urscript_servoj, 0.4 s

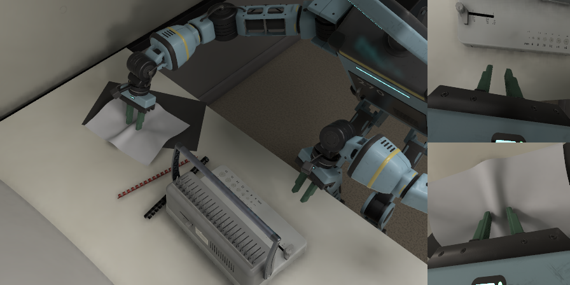R joints 106 60 -73 58 -94 67 -12, 634 -568 757, 32 4 -95, 12 -99 0, 33. L joints 119 20 -86 110 -117 88 76, 517 12 833, 39 -10 -92, -22 -97 1, 27. Torso joints 298. Camera 1242 394 1988, -46 -45 -77, -70 71 0
servoj([1.8416, 1.0557, -1.2799, 1.0069, -1.6386, 1.1690, -0.2008]) # right
rq_move(179) # right
servoj([2.0718, 0.3501, -1.4965, 1.9173, -2.0371, 1.5354, 1.3304]) # left
rq_move(193) # left
set_torso([0.298])

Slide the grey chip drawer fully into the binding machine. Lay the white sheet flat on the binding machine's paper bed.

servoj([1.8357, 1.0526, -1.2813, 1.0041, -1.6372, 1.1653, -0.2027]) # right
rq_move(224) # right
servoj([2.1135, 0.6737, -1.4365, 2.1606, -1.9246, 1.4826, 1.0934]) # left
rq_move(144) # left
